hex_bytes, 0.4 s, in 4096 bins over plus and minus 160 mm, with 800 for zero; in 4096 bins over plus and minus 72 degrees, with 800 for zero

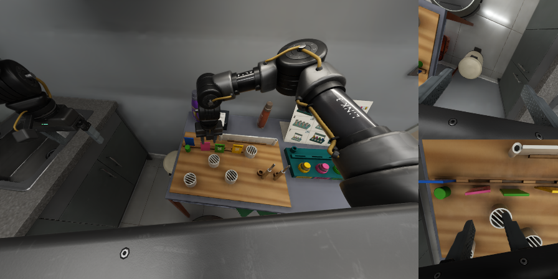R -3 547 377, -1 100 6, 99 0 13, 44. L -421 376 261, 0 100 0, -100 0 -3, 110. Base. Camera 713, 0 82 57, 100 0 0

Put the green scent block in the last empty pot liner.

97741CA407E88698A299A800804801800800800000800800800
